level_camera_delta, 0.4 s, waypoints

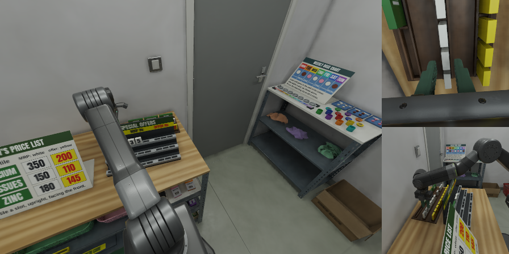R -474 650 747, 0 100 0, 29 0 -96, 26. Base. Camera 734, 0 66 75, 100 0 0

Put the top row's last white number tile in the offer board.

R501516499500500500500 B500500500
